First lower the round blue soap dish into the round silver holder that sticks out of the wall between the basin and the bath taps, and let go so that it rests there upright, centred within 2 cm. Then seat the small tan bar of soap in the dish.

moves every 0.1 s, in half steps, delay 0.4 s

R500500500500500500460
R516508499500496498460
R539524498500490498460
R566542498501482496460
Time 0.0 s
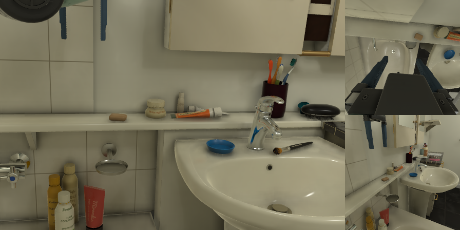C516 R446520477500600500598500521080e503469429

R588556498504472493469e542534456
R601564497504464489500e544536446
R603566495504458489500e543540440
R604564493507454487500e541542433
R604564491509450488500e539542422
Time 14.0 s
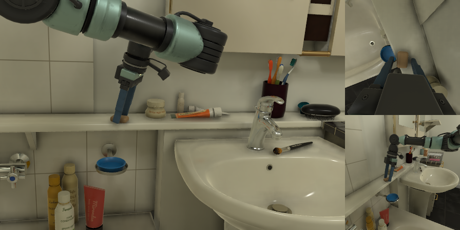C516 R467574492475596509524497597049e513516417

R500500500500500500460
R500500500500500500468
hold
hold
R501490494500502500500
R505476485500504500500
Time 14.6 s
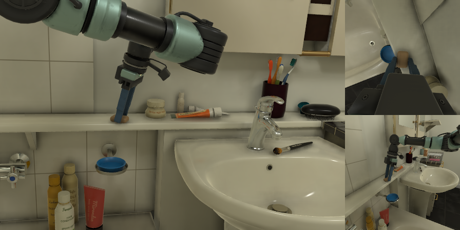C516 R467574492475596510524497597031e513516417

R511472468500520500500
R514482446498544502500
R510502435498560502500e522510427
R502524441498566502500e512522433
R495542458498568502500e502532451
R489554475498568502500
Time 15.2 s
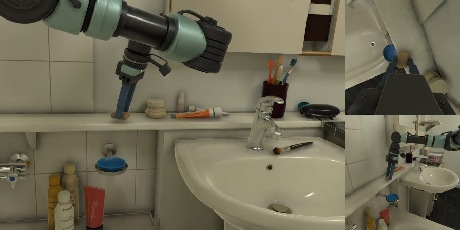C516 R469570489476596511531496595031e515515413

R486562489497568504500
R482568498497568504500
R483566505500556502500
R486556507500534500500
R492538507500514500500
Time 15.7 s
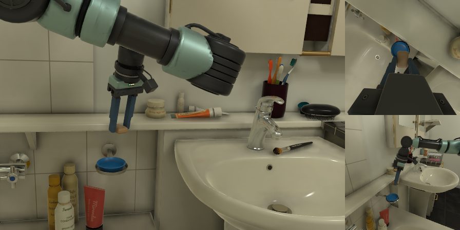C516 R469577475486597522580498560031e517522398

R497516504500504500500
hold
hold
hold
hold
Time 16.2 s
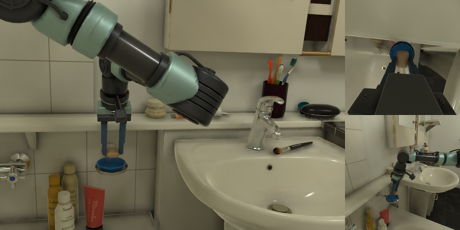C516 R465593476494597525597500522031e511534398

R498516508
R497534516
R496538511
R497532504
R500520500
R500510500
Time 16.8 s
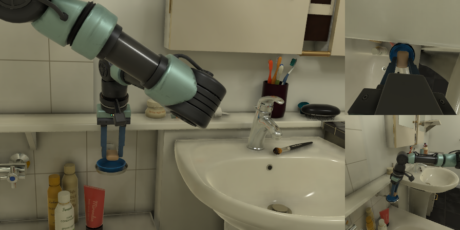C516 R464596478494597525598500522031e511535399

R500504500
R500502500500500500510
R500500500500500500504
hold
hold
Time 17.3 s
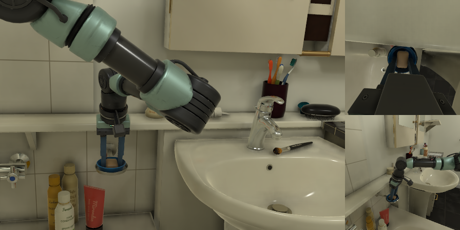C516 R464602479494597525598500522031e509537399

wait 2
R501476494
R503450486500500500540e515476495
R509428465500500500540
R514418444500500500537
R512428443
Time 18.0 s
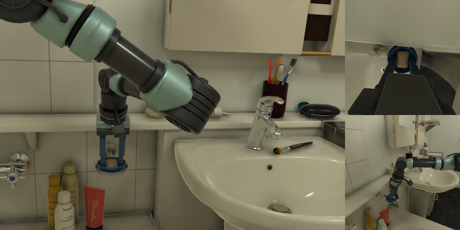C516 R464602479494597525598500522035e509538399

R509448459
R505474478
hold
R500500500
hold
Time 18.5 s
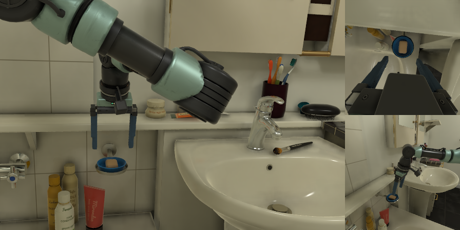C516 R466584468494596526598500522080e514530391

R500500500
hold
hold
hold
hold
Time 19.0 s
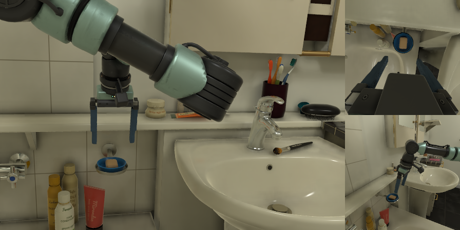C516 R467581466494597525598500522080e515529389

hold
hold
hold
hold
hold
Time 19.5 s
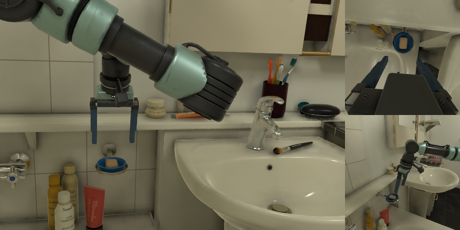C516 R467581465494597525598500522080e515529389

done
